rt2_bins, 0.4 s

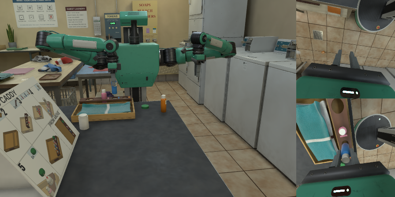R 427 -148 140, -1 0 -100, -100 1 1, 29. L 399 346 164, -1 0 -100, -100 3 1, 26. Base. Camera 1691 -97 443, -95 11 -30, 12 99 -2

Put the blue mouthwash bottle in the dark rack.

0 128 128 127 128 128 128 254 128 128 128 128 128 128 194 128 128 128
